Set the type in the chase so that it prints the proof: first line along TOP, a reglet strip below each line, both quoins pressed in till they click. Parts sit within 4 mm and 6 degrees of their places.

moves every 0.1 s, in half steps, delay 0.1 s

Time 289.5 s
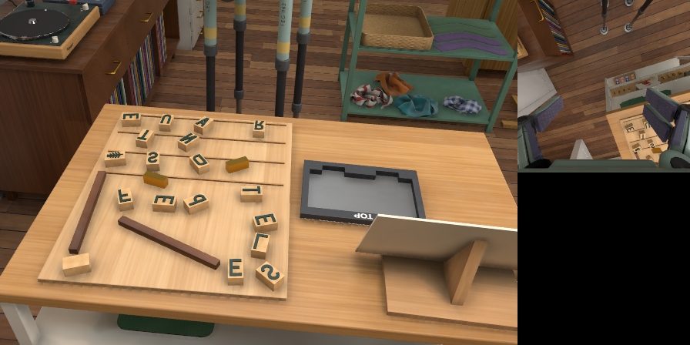C540 R422615584500600500592500461120e406595664

hold
B503500500
B511502501
B523504503
B536506505
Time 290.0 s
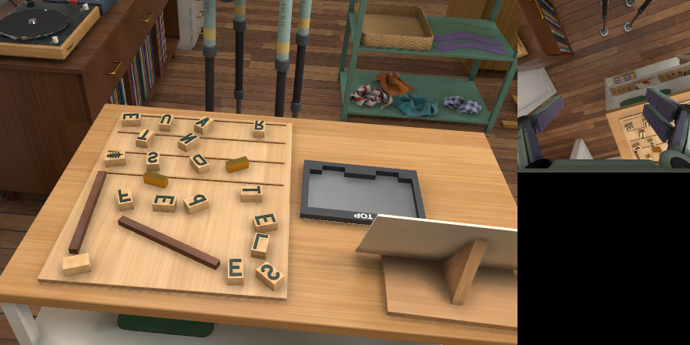C540 R421615582500600499592500461120e406595662

B546507506
B553508507
B560509507
B566510508
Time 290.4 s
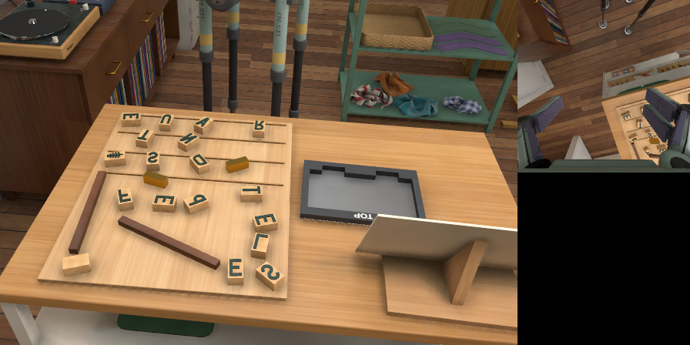C540 R419615561500600499593500463120e402595643

B567511508
B567511509
B565511508
B561510508
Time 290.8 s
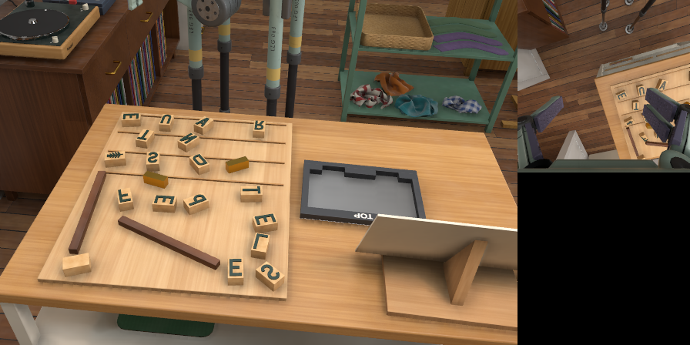C540 R415615531500600500594500465120e396595613

B555509507
B548507506
B538505505
B526504503
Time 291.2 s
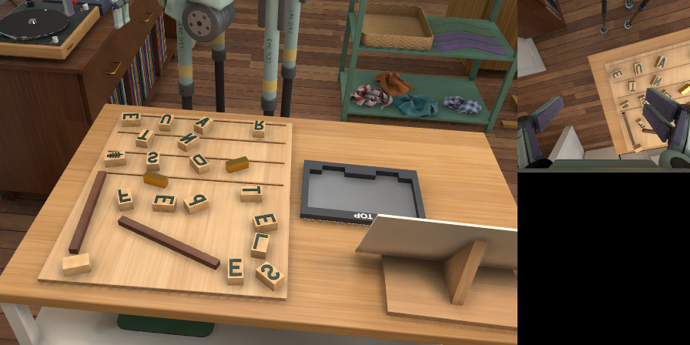C540 R412616507500600500594500467120e392595587

B515503502
hold
hold
hold
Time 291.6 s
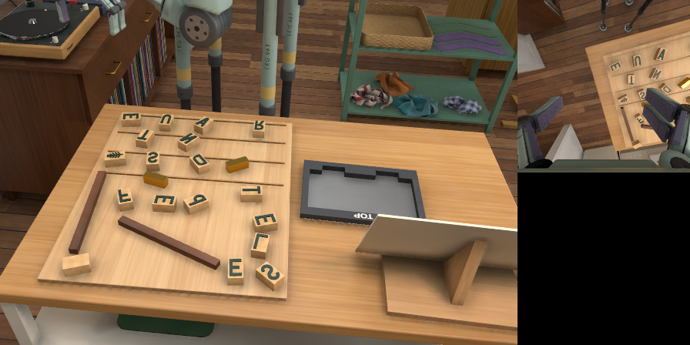C540 R412616501500600500594500467120e391595579

hold
hold
hold
hold
R506508487500506500486e491508482
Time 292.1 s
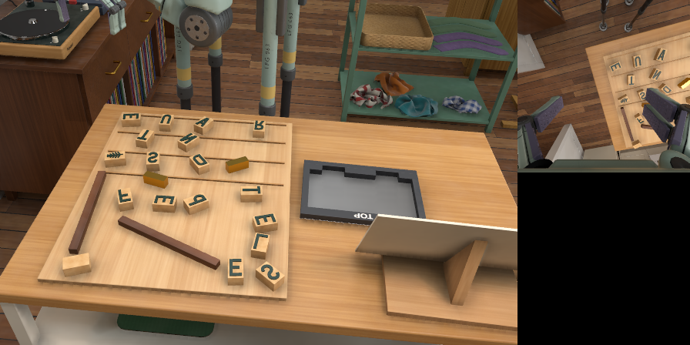C540 R412615502500600500594500467120e391595579

R511516468500512500473
R520530444500520500500e488500449
R528542422500528500464e491490435
R535552407500534500500e491494417
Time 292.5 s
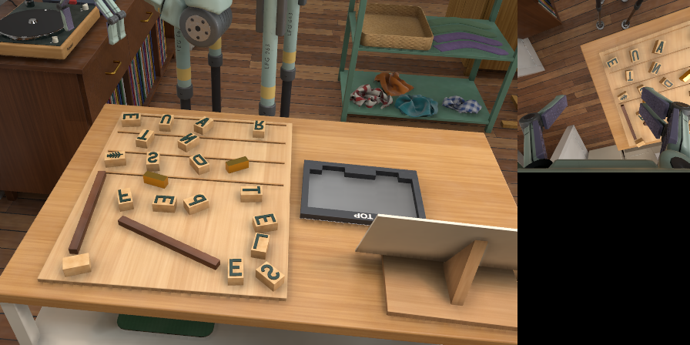C540 R414619495500600500591500459108e389595573

R537556399500538500466e490502403
R540562393499542502500e495502400
R540566393497542500474
R538568394497540500500
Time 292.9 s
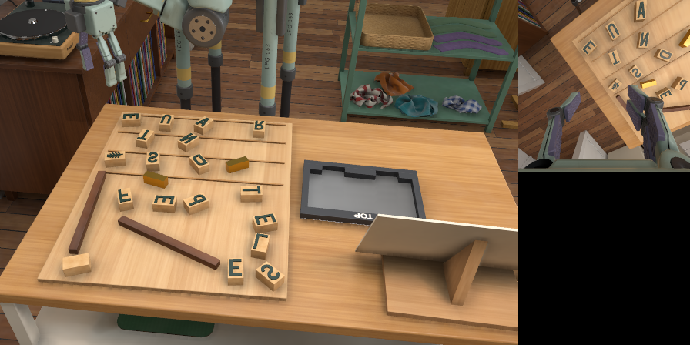C540 R422630475500600501577501437072e387594554

R540570393497540500500e506526393
R538572394497540500500e507540391
R540576395497540500500e517530398
R537574399497538500500
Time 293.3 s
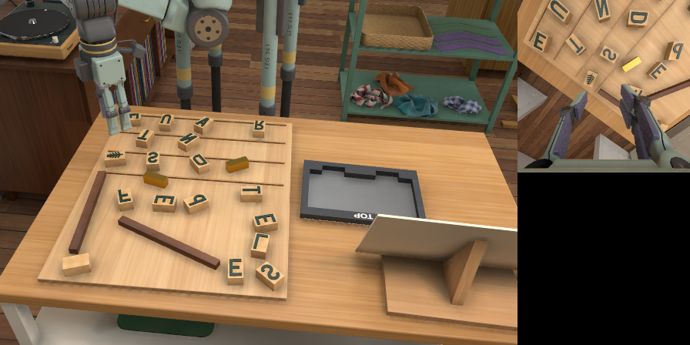C540 R430645453500600501556501417055e389598532

R534566412497532500500
R525552432497526500500
R516536456497518500500
R507524480
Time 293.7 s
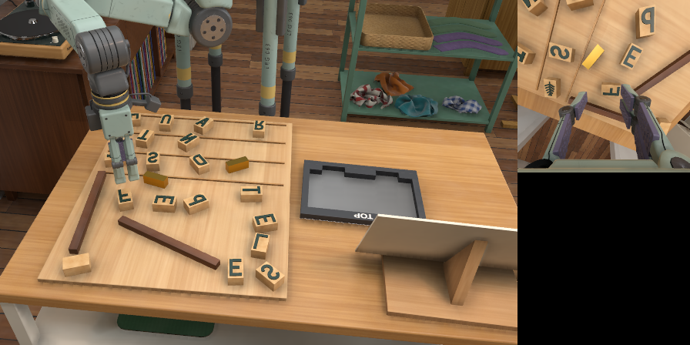C540 R437659435500600501535501406055e395602514

R501522493
R500516497
R500510500
R500506500
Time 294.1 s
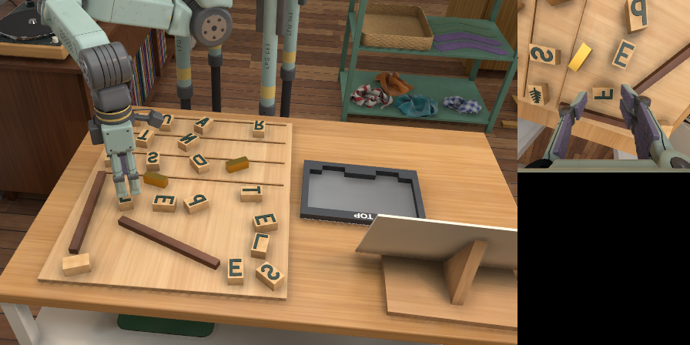C540 R438663432500600500532500405055e396604512

hold
hold
hold
hold
R500514500
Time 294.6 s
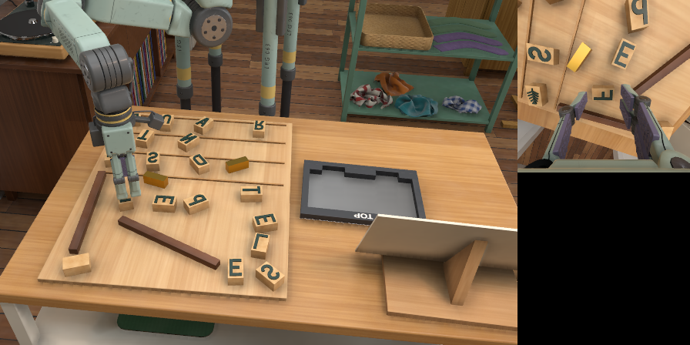C540 R438664432500600500532500405055e396605512

R499528502
R499534502
R500530500
R500522500
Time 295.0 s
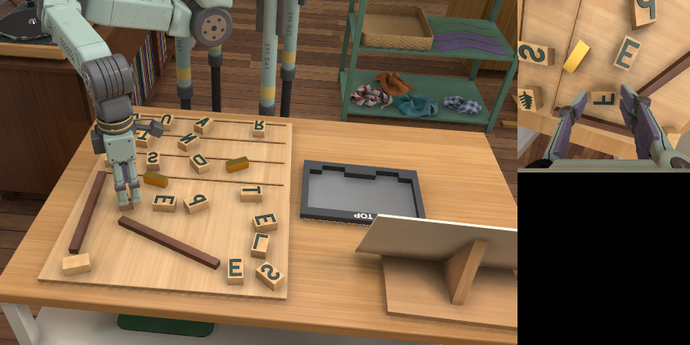C540 R438669432500600500532500405055e395607512

R500514500500498500484
R500508500
R502502501500500500500
hold
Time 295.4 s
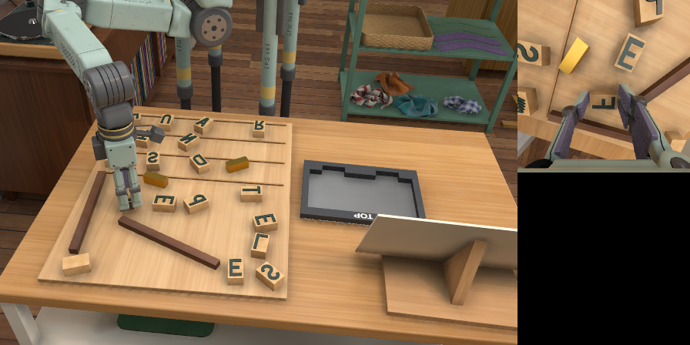C540 R438672432500600500532500405045e394608511

R500500500
hold
R500498500500500500493
R500480500500500500504
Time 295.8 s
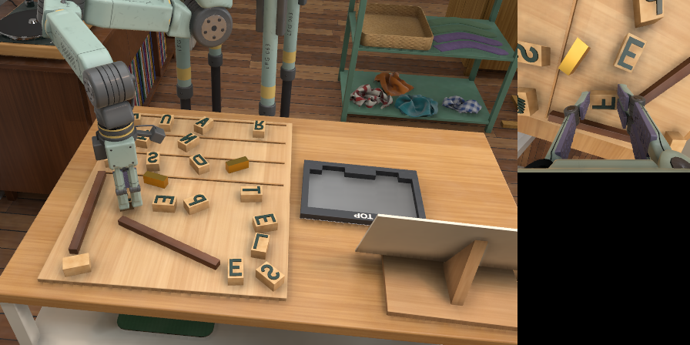C540 R438672432500600500532500405044e394608511

R503462500
R517454501500502500500
R537456499500504500500
R567468501500508500500
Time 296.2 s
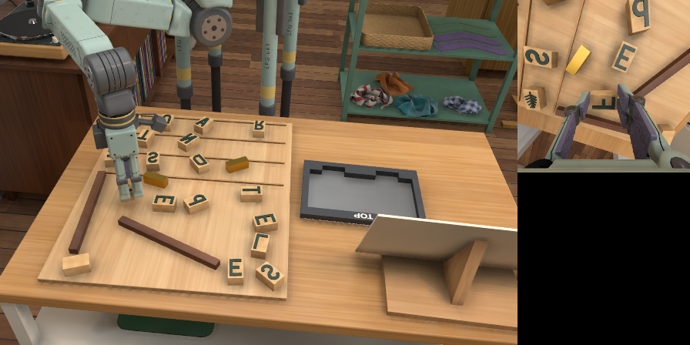C540 R440665432500600500531500405044e395605511

R595480501500512500500e532494459
R618490505500516500500e538508445
R624494504500516500500e547502440
R628492502500516500500
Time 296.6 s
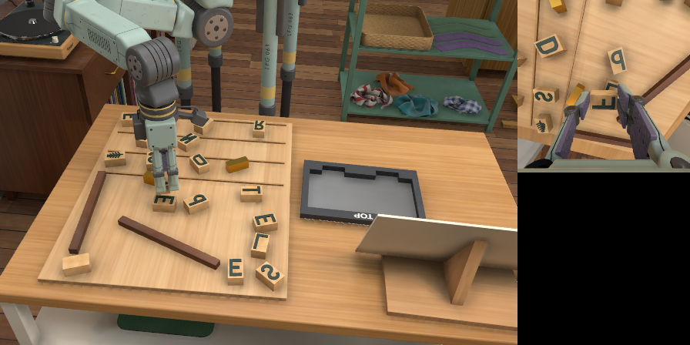C540 R461661433500600500522500403044e402604504

R632492503501516498500
R631496505501516498500e568508434
R630500504498516499500e571520434
R631504502498518499500
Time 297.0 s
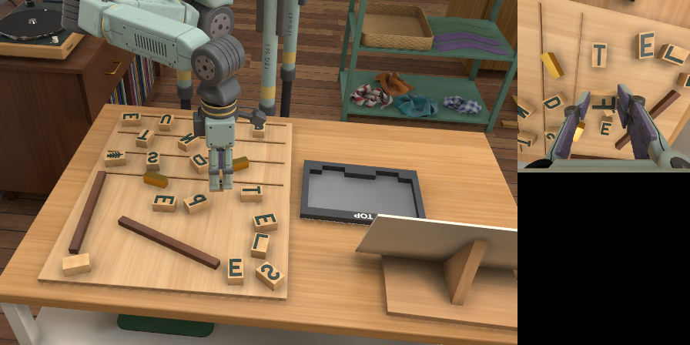C540 R488659434500600501511501401044e415602491

R630504504498518499500
R631506505498516499500
R631508505500516500500
R618510502500514500500
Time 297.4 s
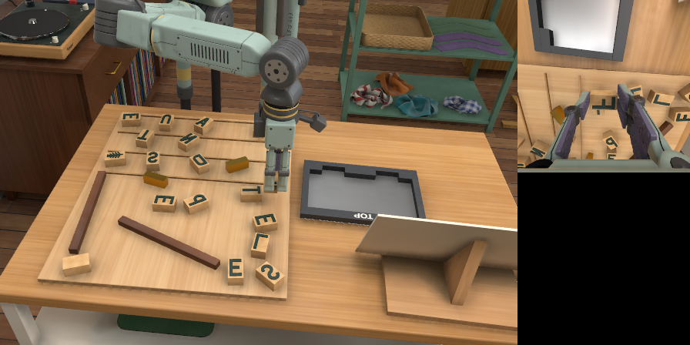C540 R515661435500600500498500400044e434603479

R610508503498514499500
R581508502498510499500
R554510501498506499500
R526516500498504499500
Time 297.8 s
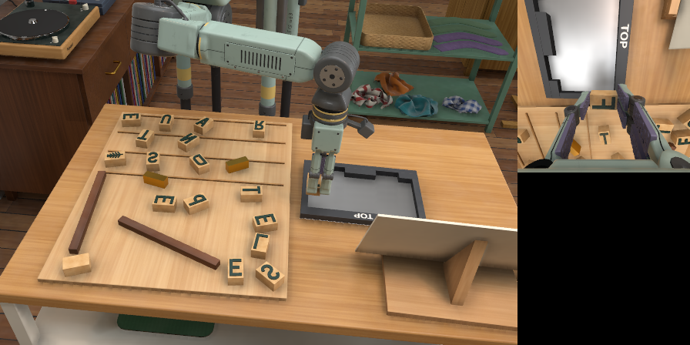C540 R536662436499600501490501401044e452604473

R507518501
R500516500
R498510499
R498506499
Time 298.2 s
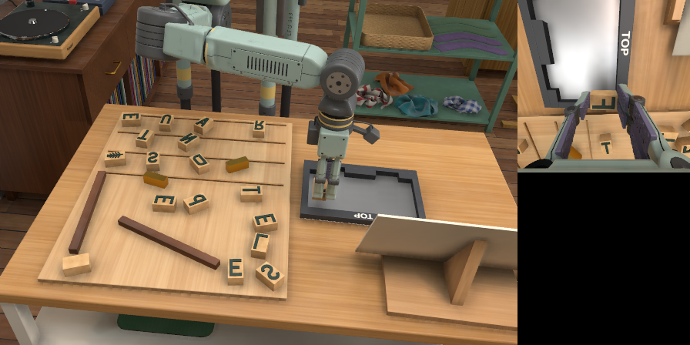C540 R538666436500600500488500401044e455605472

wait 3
R500500500
hold
hold
R500516500
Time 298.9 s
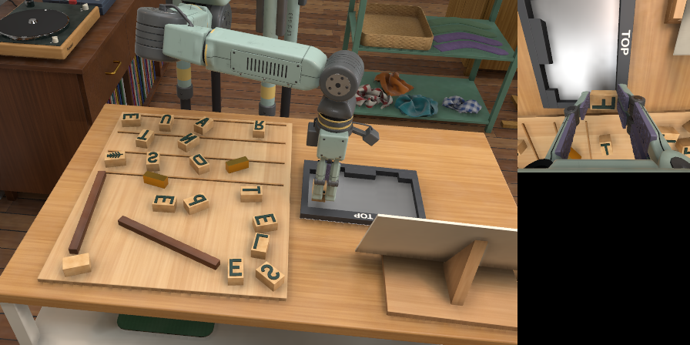C540 R537666435500600500488500401044e455606471

R500530500
R497532497
R493524496
R490516497
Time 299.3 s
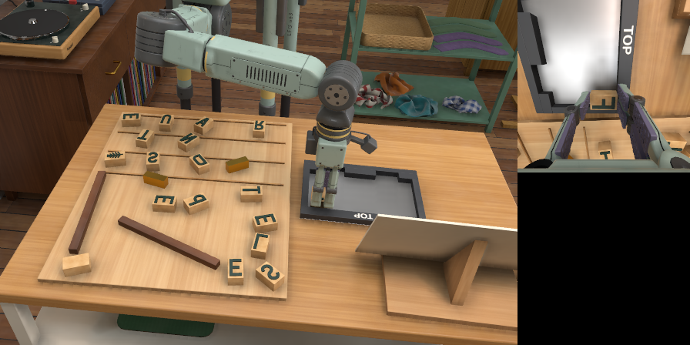C540 R537671435500600500488500401044e454608471

R492510501
hold
R497502500
hold
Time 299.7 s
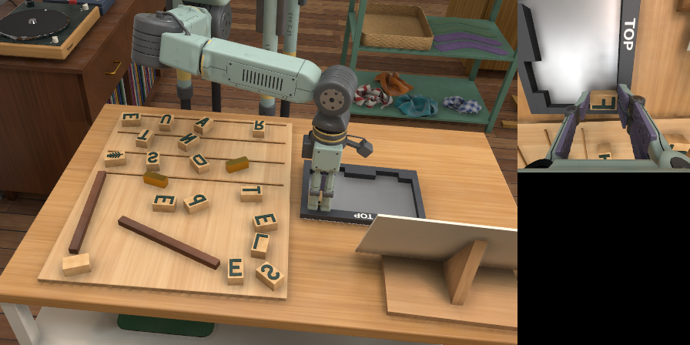C540 R536673435500600500489500401044e453609471

hold
R498502499502500501510
R498502499502500501507
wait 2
R500494500
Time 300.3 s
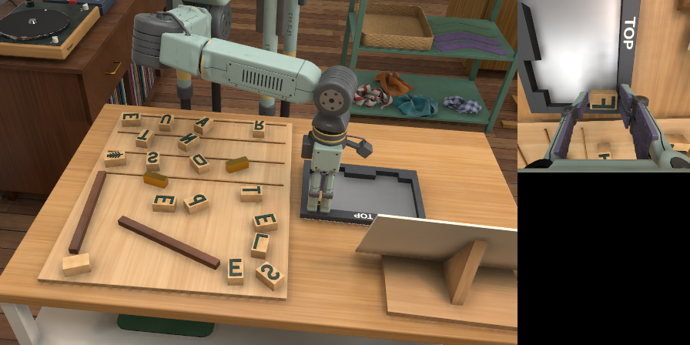C540 R536673435500600500489500401051e453609471

R500482500
R495466493500498500503
R486454483
R471458466500496500500
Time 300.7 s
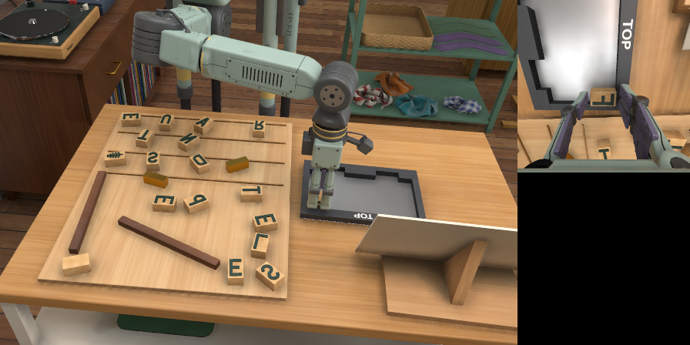C540 R535670434500600500489500401052e453607471

R457474446500494500500
R442488429500494500500
R433494418500492500500
R428496414500492500500
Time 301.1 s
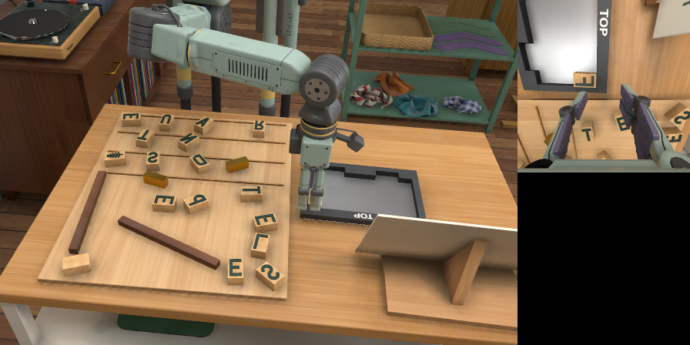C540 R527663424500600500493500400055e450606472

R427498413500492500500
R429496413497492500500
R429492413497490500500
R434490417499490502500
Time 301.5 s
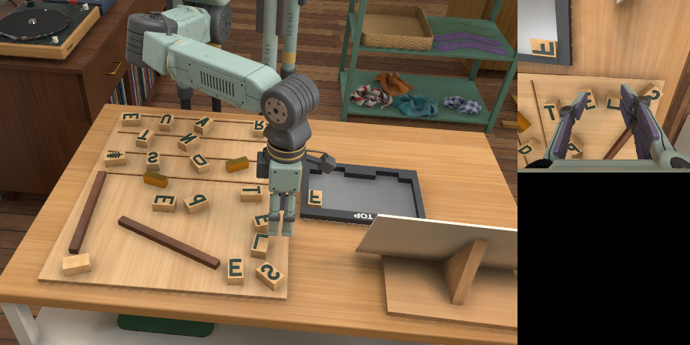C540 R512663406500600501499501400054e450609471

R437492422499492502500
R449494437497494500500
R462496455497496500500
R480502473
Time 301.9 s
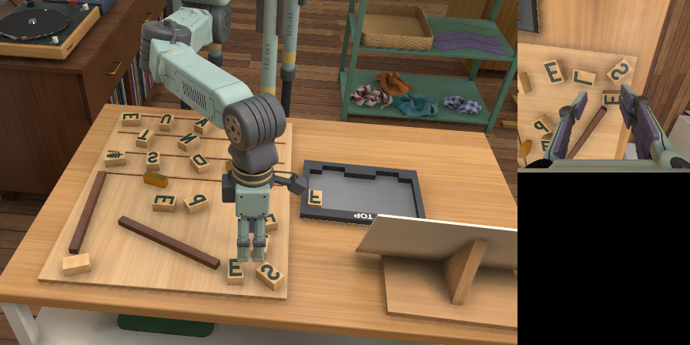C540 R499661390500600501504501400055e457612469

R495514488499498502500
R501518496
R500514500
R500508500
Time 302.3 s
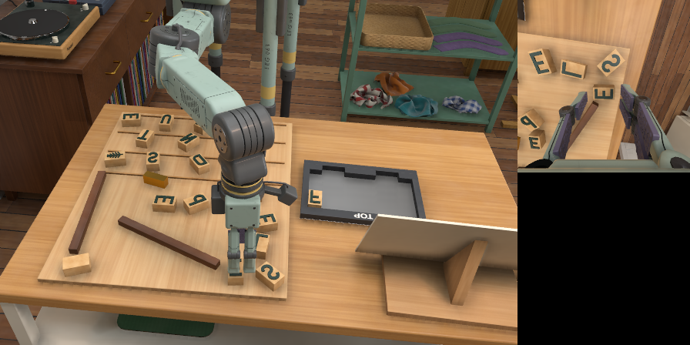C540 R496663387500600500506500400055e460614468

hold
hold
hold
R500514500500502500500
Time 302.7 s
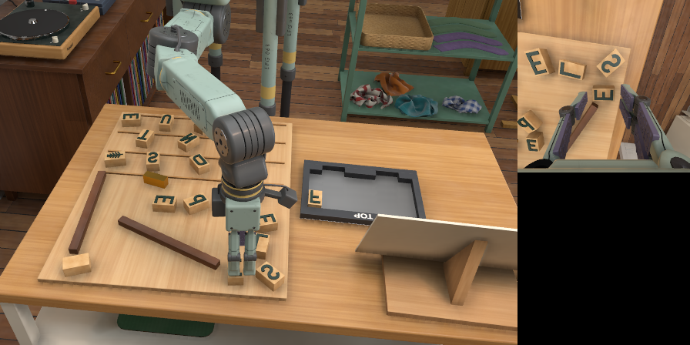C540 R496664387500600500506500400055e460614468

R500528500
R498534499
R500528500
R500522500
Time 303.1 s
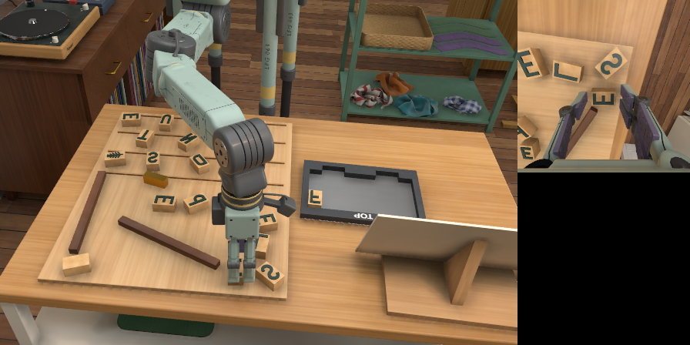C540 R496669386500600500505500400055e459616468

R500514500500500500485
hold
R500502500
hold
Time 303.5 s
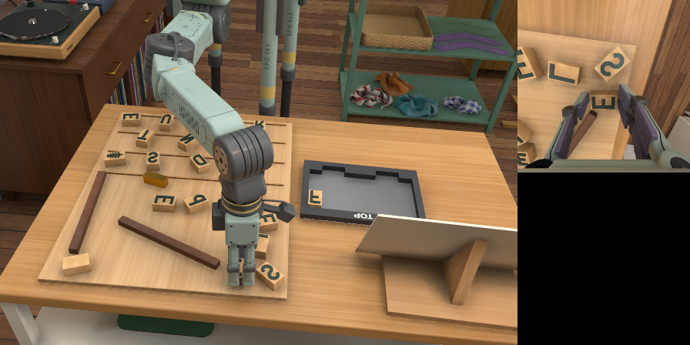C540 R496672386500600500505500400045e458618468

hold
hold
R500498500500500500493
R500482500500500500504
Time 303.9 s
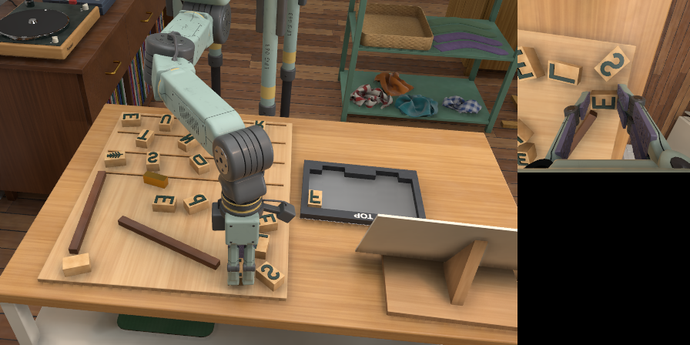C540 R496672386500600500505500400044e458618468

R503462503
R514452511
R526454525500502500500
R545470545500506500500
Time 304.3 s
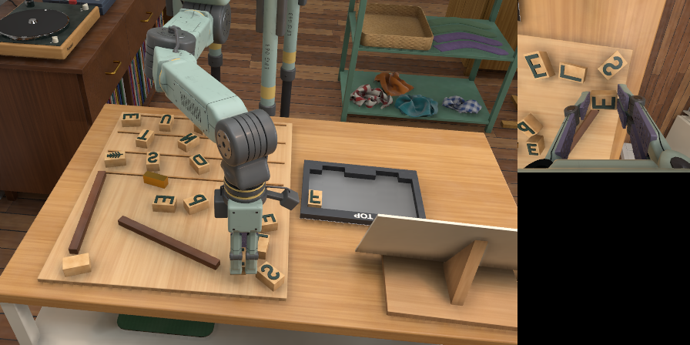C540 R498664388500600500505500400044e459615468

R563484562500506500500
R577492577500508500500
R583494582503508500500
R588496588503508500500
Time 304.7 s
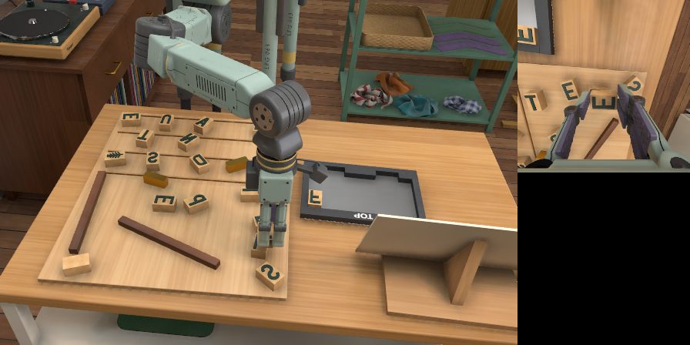C540 R511661401500600499500499400044e454610470

R589498587501508498500
R591502588501510498500
R589504587501510498500
R581508580500508500500
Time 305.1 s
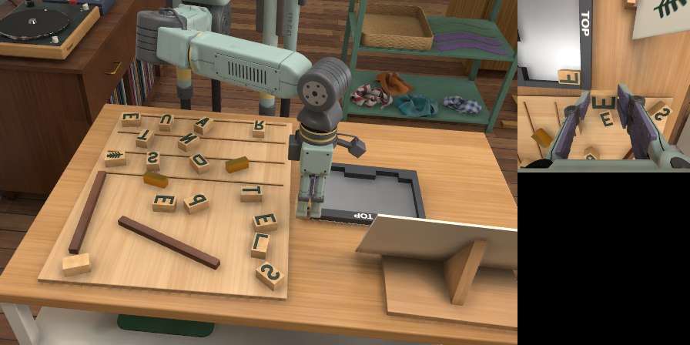C540 R530661420500600500493500400044e455607471

R574508574501506498500
R555508553503504500500
R536508535503504500500
R519514518
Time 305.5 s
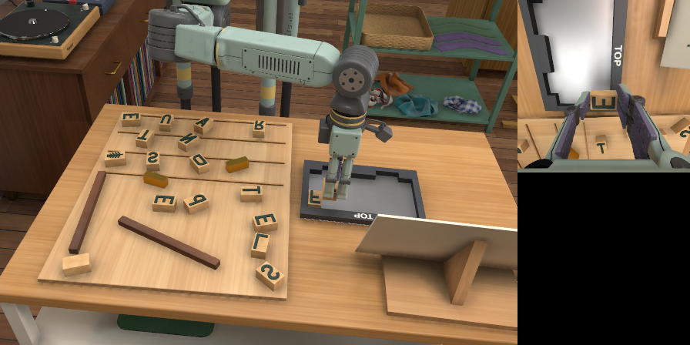C540 R543662433500600500489500401044e460606471

R506520505
R500518500
R498512499
hold
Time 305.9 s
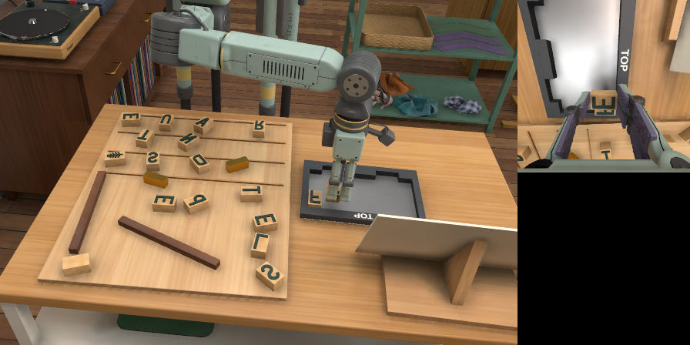C540 R545666435500600501488501401044e462607470

R500502500
hold
hold
R500514500
R498528499
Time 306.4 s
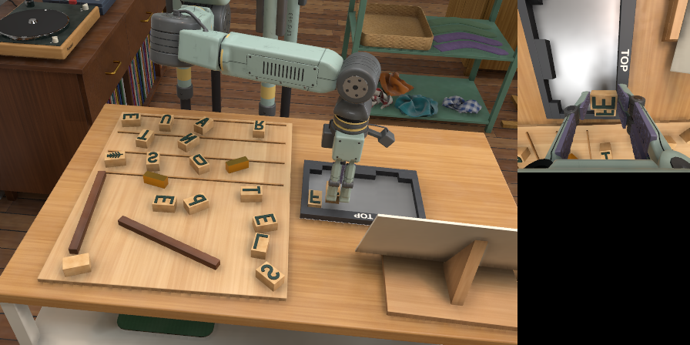C540 R545666435500600500488500401044e462607470

R495532496
R493524496
R491516498
R491512498
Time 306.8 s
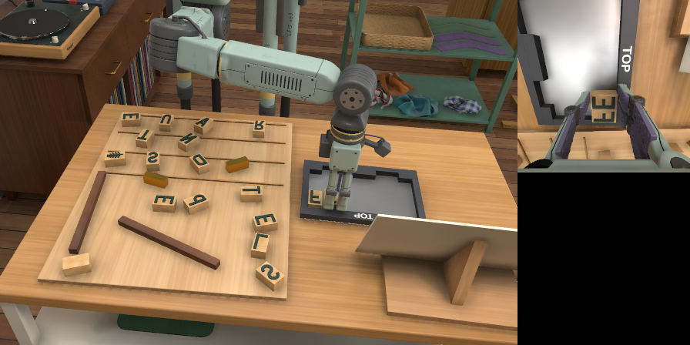C540 R544672434500600501489501401044e461610469

hold
R497502500
R497502500499500502500
hold
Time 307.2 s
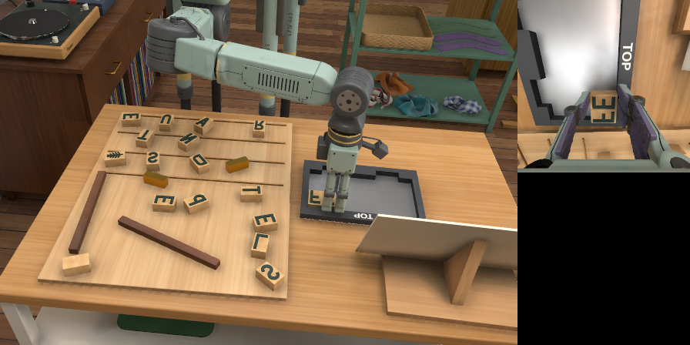C540 R543673434500600500489500401044e460611469

hold
R498502499500500500510
R498502499500500500507
hold
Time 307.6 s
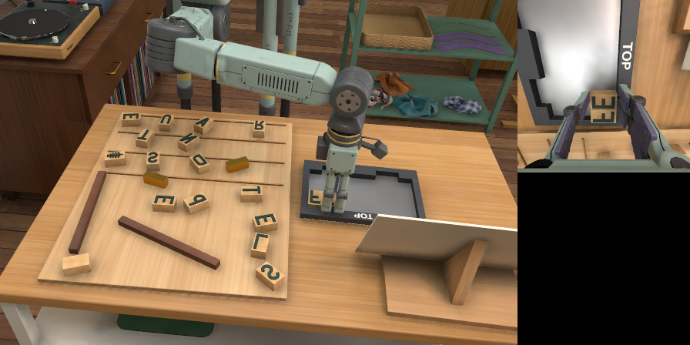C540 R543673434500600500489500401046e459610469

hold
R502498501
R500488500
R499474502500500500503
R484460507
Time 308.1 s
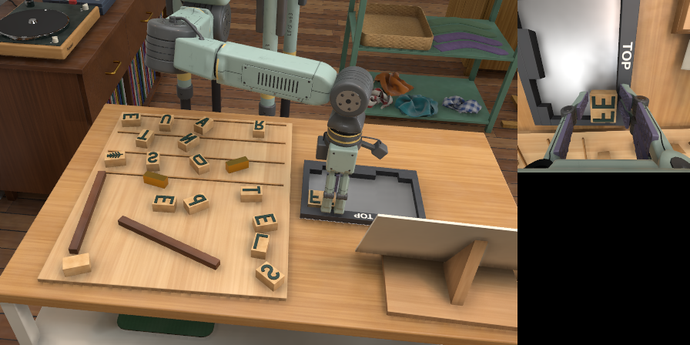C540 R543672434500600500489500401052e459610469

R466454516
R439464530500502500500
R413480542502504501500
R395490551502504501500
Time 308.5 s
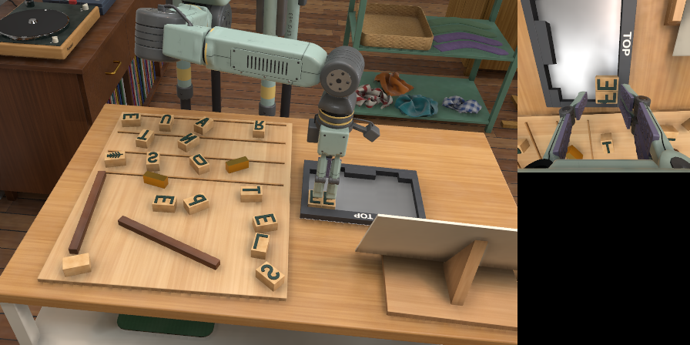C540 R536664438500600500488500401055e452605472

R387490555502504501500e383508541
R379492558502504501500e378516550
R380494557503504500500
R382496558503504500500
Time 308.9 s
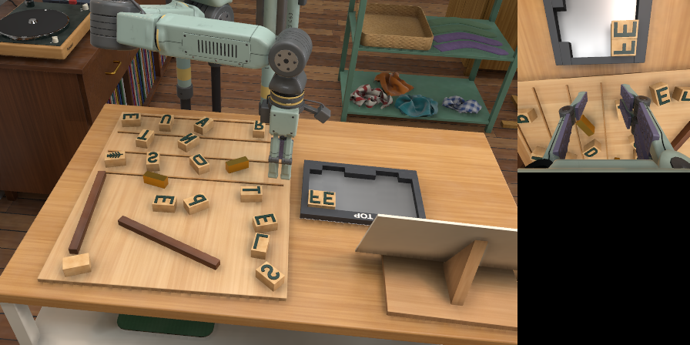C540 R512662449500600499485499401055e428605481

R382498558502504501500
R379498558502504501500
R382496558503506500500
R379496558
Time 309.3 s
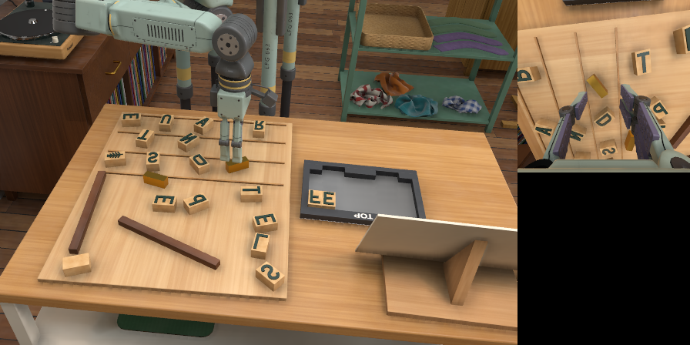C540 R491661459500600499483499402055e405606498

R379496558502504501500e423508624
R382498558502504501500e434510630
R383498556502504501500
R387500555503504500500
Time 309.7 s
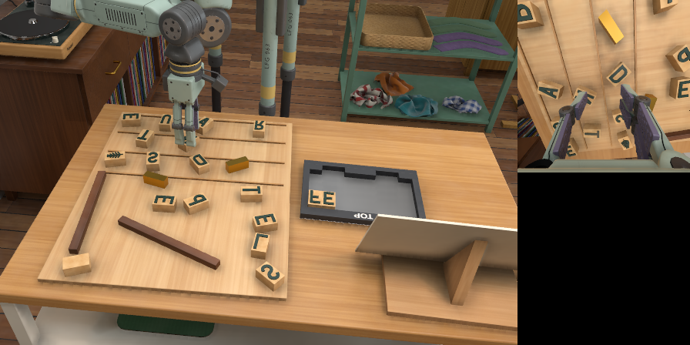C540 R463660472500600499479499402055e388608524

R399500549502504501500
R425500537
R451502522502502501500
R474510510
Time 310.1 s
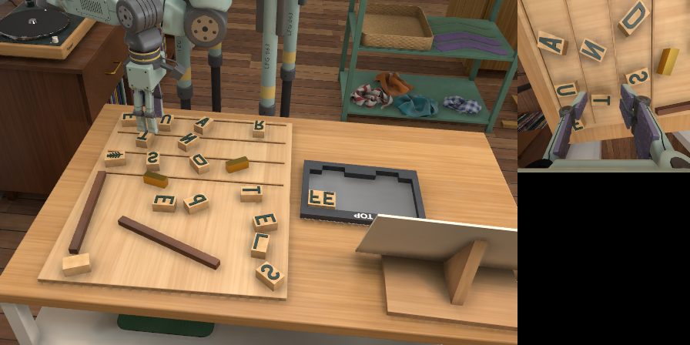C540 R442660482500600499476499403055e381615548

R489518504
R500518500
R501514498
R500506500
